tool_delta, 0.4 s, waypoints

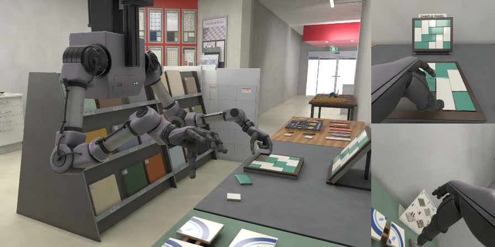R 56 242 765, 31 61 -73, 61 -72 -34, 96, tips 15 -12 123, 26 105 124, 5 106 125, -16 106 122, -40 102 103. L 368 393 1402, -6 83 -55, -99 3 15, 40, tips 15 -9 124, 24 -84 126, 5 -43 74, -11 -40 66, -27 -38 59. Base. Camera 467, 0 18 98, 100 -1 0

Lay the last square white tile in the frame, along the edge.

R500500500 L550581530511502465500t500500500i500500500m500500500r500500500l500500500
